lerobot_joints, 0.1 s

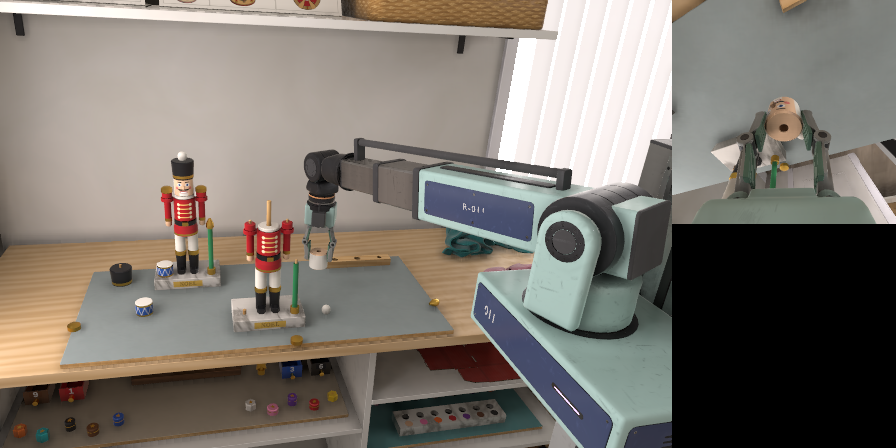R joints 65 83 96 96 0 -82 -135, 320 -588 117, 0 0 -100, -94 34 0, 43. Torso joints 698. Base. Camera 585 594 705, -23 -89 -38, -97 23 6
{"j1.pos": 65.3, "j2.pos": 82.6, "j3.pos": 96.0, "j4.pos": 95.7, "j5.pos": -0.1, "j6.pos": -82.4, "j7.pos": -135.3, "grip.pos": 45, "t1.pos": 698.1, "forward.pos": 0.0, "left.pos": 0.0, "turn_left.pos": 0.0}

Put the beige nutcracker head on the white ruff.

{"j1.pos": 64.2, "j2.pos": 86.4, "j3.pos": 92.8, "j4.pos": 92.5, "j5.pos": -0.2, "j6.pos": -86.3, "j7.pos": -107.9, "grip.pos": 35, "t1.pos": 698.1, "forward.pos": 0.0, "left.pos": 0.0, "turn_left.pos": 0.0}
